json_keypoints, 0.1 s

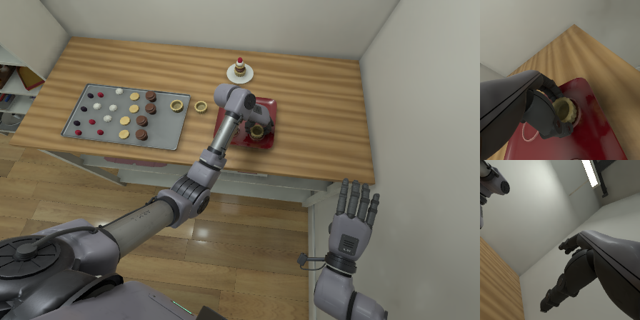R 416 -173 1003, 90 -3 -43, 42 30 86, 96, tips 15 -12 123, 26 105 124, 5 106 125, -16 106 122, -40 102 103. L 592 145 828, 0 0 -100, -51 86 -1, 48, tips 15 -13 124, 23 -75 125, 5 -75 125, -12 -42 57, -28 -39 52. Base. Camera 210 26 1524, 32 17 -93, 46 -89 0
{"right": {"points": [308.0, -169.9, 1055.1, 391.5, -190.5, 953.3, 440.5, -155.8, 1052.5], "thumb": [15.0, -12.1, 123.1], "index": [25.9, 105.5, 124.4], "middle": [5.0, 106.4, 125.3], "ring": [-16.1, 106.2, 121.7], "little": [-39.7, 102.0, 103.2]}, "left": {"points": [591.8, 145.8, 947.7, 574.8, 174.3, 827.6, 609.5, 116.2, 827.9], "thumb": [14.9, -12.5, 124.2], "index": [23.0, -75.1, 125.3], "middle": [5.0, -75.4, 125.4], "ring": [-11.7, -42.3, 57.1], "little": [-27.5, -39.1, 52.2]}, "base": [0.0, 0.0, 0.000]}

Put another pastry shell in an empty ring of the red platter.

{"right": {"points": [308.0, -169.8, 1055.3, 391.4, -190.3, 953.4, 440.6, -155.8, 1052.6], "index": [25.9, 105.4, 124.4], "middle": [5.0, 106.3, 125.3], "ring": [-16.1, 106.2, 121.8]}, "left": {"points": [591.8, 145.8, 948.8, 573.8, 175.0, 828.6, 610.5, 115.5, 828.9], "thumb": [14.9, -11.6, 124.2], "index": [23.0, -76.7, 125.3], "middle": [5.0, -77.0, 125.4], "ring": [-11.6, -42.3, 57.0], "little": [-27.3, -39.2, 52.1]}, "base": [0.0, 0.1, 0.000]}
